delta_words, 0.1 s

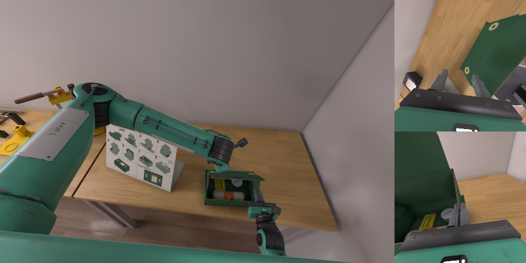R 272 734 302, 7 23 97, 100 0 -7, 2. L 85 582 369, 9 90 42, 26 39 -89, 60. Base. Camera 1732, 0 74 67, 100 0 0

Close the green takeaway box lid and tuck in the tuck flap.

R down 1 tipaway 0 close 2 L right 31 up 3 near 7 tipnear 2 cw 7 tipleft 5
